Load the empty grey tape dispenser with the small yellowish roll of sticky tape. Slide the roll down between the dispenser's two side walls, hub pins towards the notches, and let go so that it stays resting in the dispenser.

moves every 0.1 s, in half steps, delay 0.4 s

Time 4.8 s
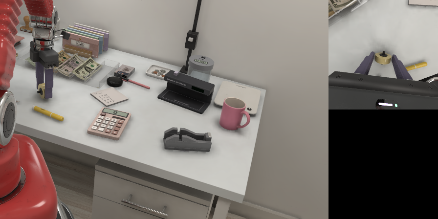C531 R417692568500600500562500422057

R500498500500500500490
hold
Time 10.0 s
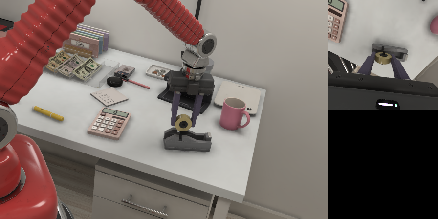C531 R539677522500600499599500513052

R500510500499502501500
R500508500
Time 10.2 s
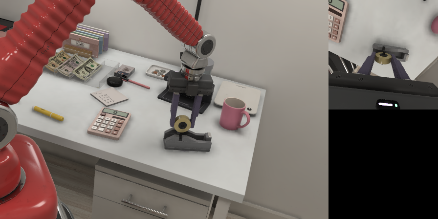C531 R539678522500600499599500513052

R500510500
R499510499
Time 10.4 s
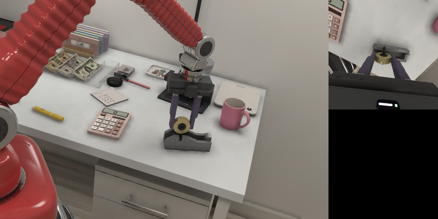C531 R538679521500600499599500513052

R499510499
R500508500
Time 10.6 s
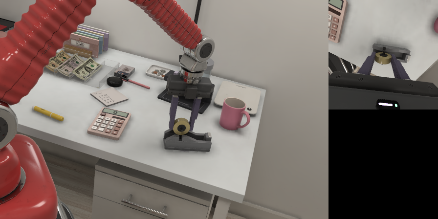C531 R538680521500600499599500513052

R500508500
R500510500
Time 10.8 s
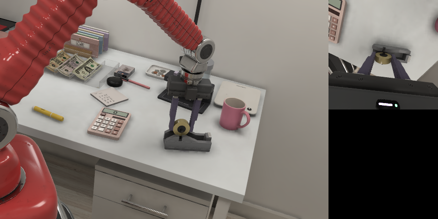C531 R539681521500600498599500512052

R500510500
R500510500
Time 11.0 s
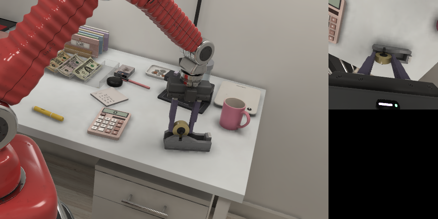C531 R538683521500600498599500512052

R499508499
R499508499
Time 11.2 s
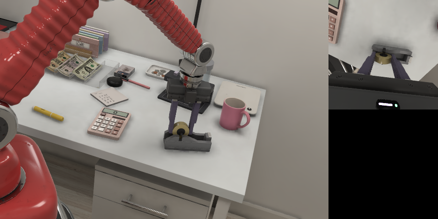C531 R539684521500600498599500512052

R500508500
R500508500
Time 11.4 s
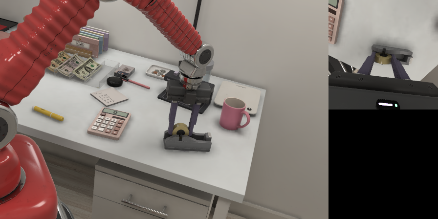C531 R539685521500600498599500512052

R500506500
R500502500
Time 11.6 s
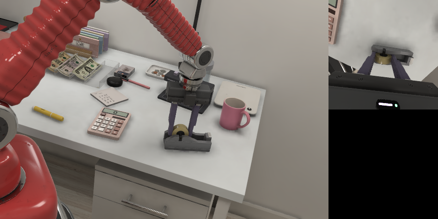C531 R539686521500600498599501512052

R500500500
hold
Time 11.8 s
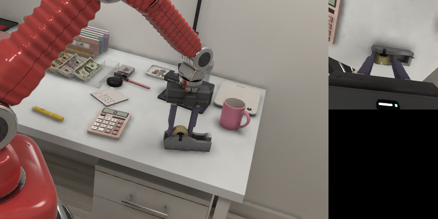C531 R538687521500600498599500512052

hold
hold
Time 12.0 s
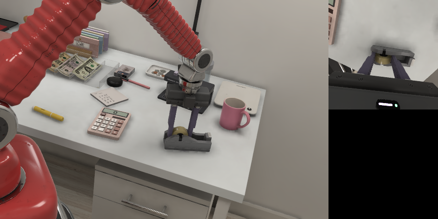C531 R539688521500600498599500512052

R500498500501500499517
hold
hold
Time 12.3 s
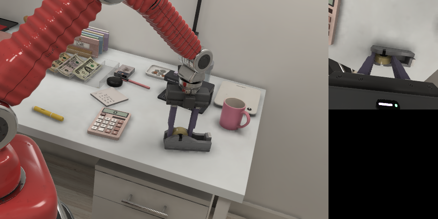C531 R539689521500600498599500512052

hold
hold
hold
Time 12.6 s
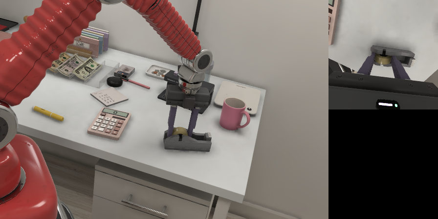C531 R539689521500600499599500512052

hold
hold
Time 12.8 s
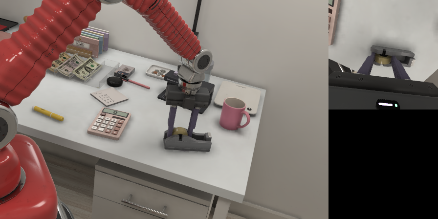C531 R539689521500600499599500512058

R499494499
R499488499
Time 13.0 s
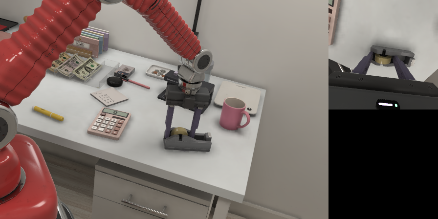C531 R539689521500600499599500512069

R500476500
R500464500
R499450499500500500540
R499436499500500500540
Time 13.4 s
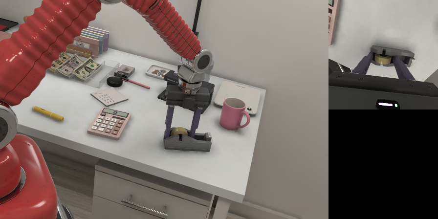C531 R539689521500600499599500512069

R494424497499500501540
R490416493499500501540
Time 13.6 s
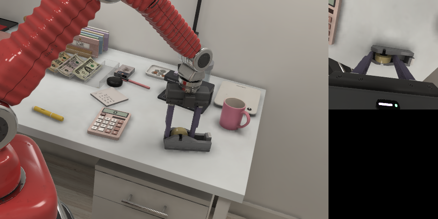C531 R539687521500600499599500512069

R484418490500500500540
R483428489500500500537
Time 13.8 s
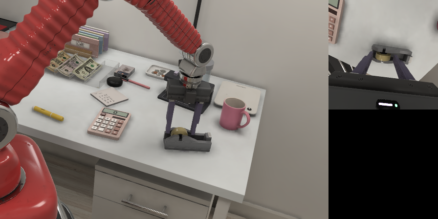C531 R539682521500600499599500512069

R483446489
R489464492
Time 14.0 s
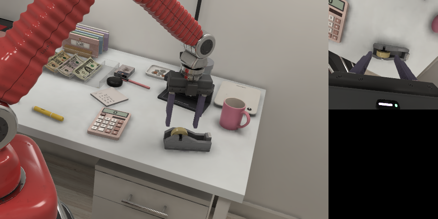C531 R538675521500600499599500512082

R494480494
R497490497
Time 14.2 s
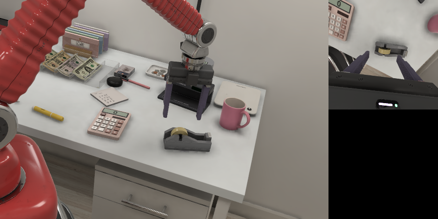C531 R537667520500600499599500512100

hold
hold
